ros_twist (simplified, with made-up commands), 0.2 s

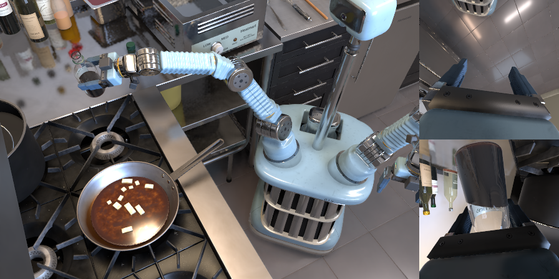R 369 -806 302, 27 -92 -27, 88 35 -31, 74. L 425 202 196, 0 0 -100, 0 100 0, 94. Camera 1135 -134 1139, -60 -19 -78, -31 95 0

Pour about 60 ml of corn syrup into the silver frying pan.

right_twist: {linear: {x: 0.183, y: 0.145, z: 0.021}, angular: {x: -0.17, y: 0.52, z: 0.43}}
right_gripper: {position: 0.064}
left_twist: {linear: {x: 0.000, y: 0.000, z: 0.000}, angular: {x: 0.00, y: 0.00, z: 0.00}}
left_gripper: {position: 0.094}
